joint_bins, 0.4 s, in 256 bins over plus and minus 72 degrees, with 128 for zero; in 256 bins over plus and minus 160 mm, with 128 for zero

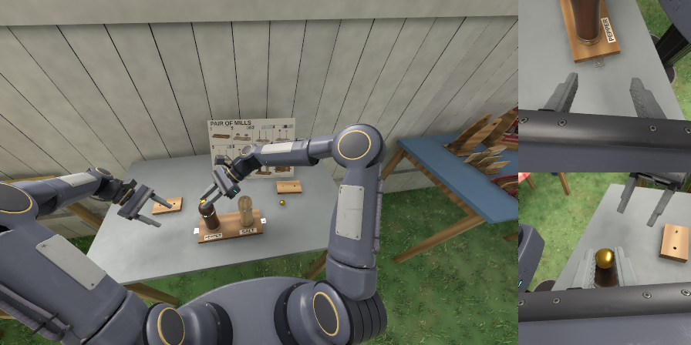R joints -2 47 27 92 28 54 75, 410 120 196, -33 80 -50, 92 38 0, 23. L joints 24 33 -3 87 16 84 41, 419 287 127, -23 -67 -70, -95 32 0, 67. Torso joints 523. Base. Camera 52 -11 697, 67 -11 -73, -15 -99 0

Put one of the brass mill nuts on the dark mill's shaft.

128 129 128 128 128 127 127 0 128 128 128 128 128 128 128 155 128 128 128 128
